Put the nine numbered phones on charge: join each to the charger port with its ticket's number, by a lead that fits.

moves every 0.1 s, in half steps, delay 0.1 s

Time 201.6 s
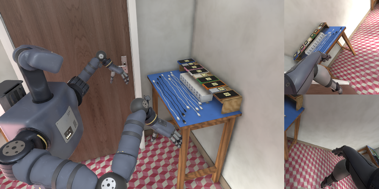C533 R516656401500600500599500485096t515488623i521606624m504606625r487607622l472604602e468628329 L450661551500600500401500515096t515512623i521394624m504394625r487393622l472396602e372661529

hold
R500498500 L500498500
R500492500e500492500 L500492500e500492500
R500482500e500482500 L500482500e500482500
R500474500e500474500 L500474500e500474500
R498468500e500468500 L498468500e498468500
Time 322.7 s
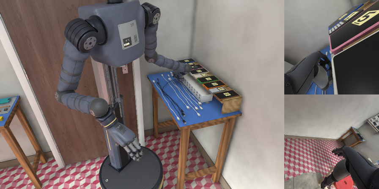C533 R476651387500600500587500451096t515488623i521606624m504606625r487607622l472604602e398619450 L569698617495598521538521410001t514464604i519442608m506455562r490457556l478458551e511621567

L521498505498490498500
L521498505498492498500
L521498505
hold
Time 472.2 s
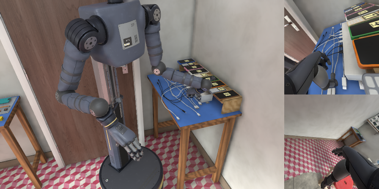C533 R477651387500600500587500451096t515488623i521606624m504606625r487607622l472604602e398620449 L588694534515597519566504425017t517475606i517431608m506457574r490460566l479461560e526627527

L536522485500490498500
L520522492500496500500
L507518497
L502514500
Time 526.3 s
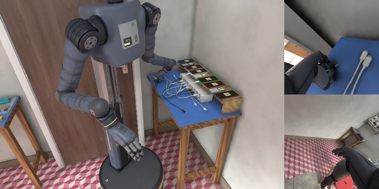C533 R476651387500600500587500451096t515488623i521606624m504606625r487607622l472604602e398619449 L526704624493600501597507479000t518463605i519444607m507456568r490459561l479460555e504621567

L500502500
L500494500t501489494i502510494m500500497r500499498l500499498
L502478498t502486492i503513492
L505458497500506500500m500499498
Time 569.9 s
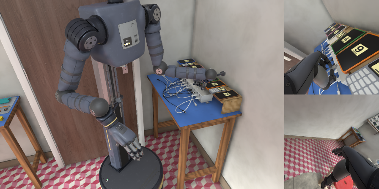C533 R476651387500600500587500451096t515488623i521606624m504606625r487607622l472604602e398619449 L595677542500599516522515404000t518464606i518443609m506455563r490457556l478458551e523627530

L510500502
L509500504500496500500
L508500502500494500500
L510500502500492500500
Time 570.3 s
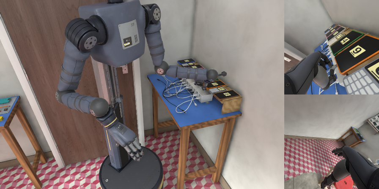C533 R476651387500600500587500451096t515488623i521606624m504606625r487607622l472604602e398619449 L597677542501598517523517404000t518464606i518443609m506455563r490457556l478458551e525627529

L510500502498492500500
L512500503498492500500
L512500503500492500500
hold
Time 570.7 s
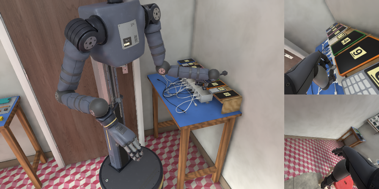C533 R476651387500600500587500451096t515488623i521606624m504606625r487607622l472604602e398619449 L597677542499599517530516406000t516464606i518443609m506455563r490457556l478458551e528626528

hold
hold
L511500505500496500500t505482490i505520485
L515500505500490500500t505480488i505521483
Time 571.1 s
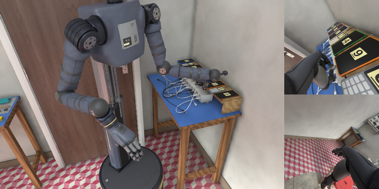C533 R476651387500600500587500451096t515488623i521606624m504606625r487607622l472604602e398619449 L597677543499599517531517406000t516464606i518443609m506455563r490457556l478458551e528626527

L518500504500488500500i505522482
L520500504500490500500
Lt506479488
L515500505498498498500
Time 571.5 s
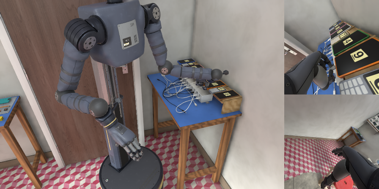C533 R476651387500600500587500451096t515488623i521606624m504606625r487607622l472604602e398619449 L598677543497598517538517409000t514463605i519444609m506455563r490457556l478458551e531625526

hold
hold
L514500503500500500500
L516500503500494500500t509476484i506525478
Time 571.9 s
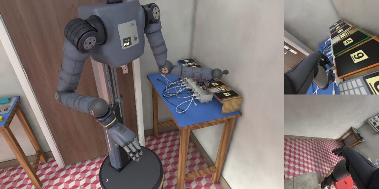C533 R476651387500600500587500451096t515488623i521606624m504606625r487607622l472604602e398619449 L598677543498599517539516409000t513463605i519444609m506455563r490457556l478458551e531625526

L519500506500484500500t509475483i506526477
L521500507500478500500t510475483i507526477
L525500508500484500500
L525500508500492498500t509475481i506526478
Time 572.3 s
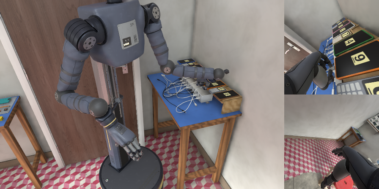C533 R476651387500600500587500451096t515488623i521606624m504606625r487607622l472604602e398619449 L599677543495599516549517414000t512462605i518443609m506455563r490457556l478458551e536623524

L519500506500496500500
hold
hold
hold
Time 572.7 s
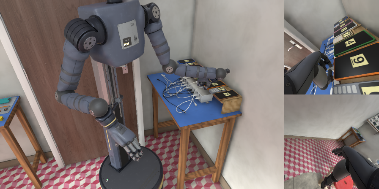C533 R476651387500600500587500451096t515488623i521606624m504606625r487607622l472604602e398619449 L600677543495599516551517416000t511461605i519443609m506455563r490457556l478458551e537623523

L505498503t509480486i505523483
L496498501t504492496i502510495
L492500500500504500500t500501500i500499500
L492500498500508500500t499502500i499498500
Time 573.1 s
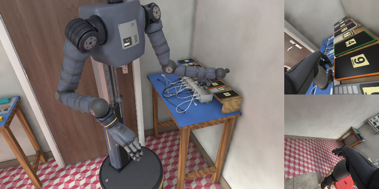C533 R477651387500600500587500451096t515488623i521606624m504606625r487607622l472604602e398619449 L599677543496599517550516415000t512462606i520443609m506455563r490457556l478458551e535624524

L489496495500514500500t500503499i499497499
L482490496500518502500t499504500i499496500
L481478502t503504500i500496499m500501505r500501504l500500502
L480468514500502500500t504502501i499498499m500502507l501502505
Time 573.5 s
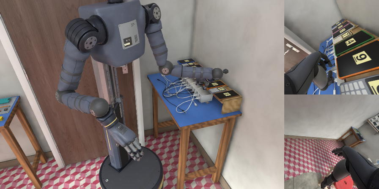C533 R476651387500600500587500451096t515488623i521606624m504606625r487607622l472604602e398619449 L596675543497599517541516410005t511467605i518438609m506455564r490458557l478458552e529626525

L476470536500488498500t505501501m500502508r500503504l500501503e476508499
L464478560500478498500m500500506r500501505l501502505e474506490
L455486576498472498500t502500500r500501505e476506497
L450492585500468498500m500500502r500500504e479504510
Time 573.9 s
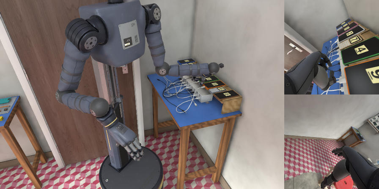C533 R477651387500600500587500451096t515488623i521606624m504606625r487607622l472604602e398620449 L590670552497599516551515415005t516468606i518438608m506457572r490460563l478460557e525627525

L450498589500466498500t501500500m500500502l500500502e486504515
L453500590500468498500i500501500r500500501e489502520
L453500590500468498500e492502525
L453498590500468498500e498502528
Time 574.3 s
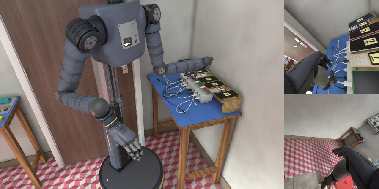C533 R477651387500600500587500451096t515488623i521606624m504606625r487607622l472604602e398619449 L579669573495599514572514432005t517468606i518438608m506457574r490460566l478461560e521628530

L451498590501466496500
L451496592501468496500
L453498592500468498500e518494518
L453498592500468498500e536492502
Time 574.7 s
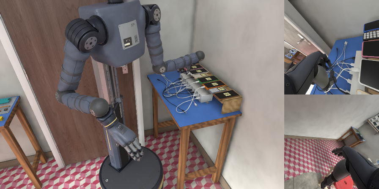C533 R476651387500600500587500451096t515488623i521606624m504606625r487607622l472604602e398620449 L568669593494599513586512451005t517468606i518438608m506457574r490460566l478461560e523627535

L452502588500468498500e550488497
L452504588500468498500e557484509
L454510588500466498500e565480523
L453516590500468498500e564476537
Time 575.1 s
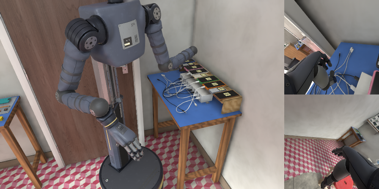C533 R477651387500600500587500451096t515488623i521606624m504606625r487607622l472604602e398619449 L558670611493599511596510473005t517468606i518438608m506457574r490460566l478461560e534624537

L454522586500468498500e547474557
L457524583500470498500
L463524576500472498500
L467522566500476498500
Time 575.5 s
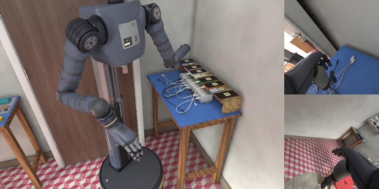C533 R477651387500600500587500451096t515488623i521606624m504606625r487607622l472604602e398619449 L550674627492599509599508493005t517468606i518438608m506457574r490460566l478461560e540620548

L472518553500482498500
L476516544500488500500
L482512533
L489508524
